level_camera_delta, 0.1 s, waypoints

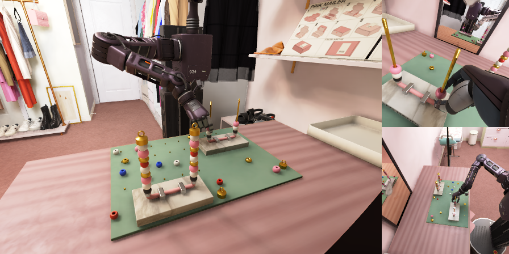R 65 276 613, 38 91 17, 41 0 -91, 15, tips 13 21 105, 13 60 106, 6 37 53, -8 35 47, -18 35 43. Base. Camera 370, 0 41 91, 100 -1 0

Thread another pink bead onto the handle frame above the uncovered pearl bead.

R483502499499499500507t500494500i500502500m500499506r500499505l500499504 B500500500
